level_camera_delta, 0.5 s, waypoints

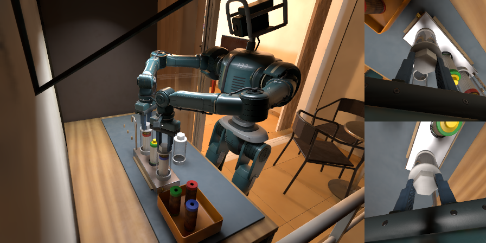R -137 470 895, 1 100 0, -42 0 -91, 38. L -40 471 720, 1 100 0, -88 0 48, 37. Base. Camera 671, 3 44 90, 100 -7 0

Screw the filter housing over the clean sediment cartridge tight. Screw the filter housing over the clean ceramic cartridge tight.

R500500500500503500518 L500500500500503500519 B499500500
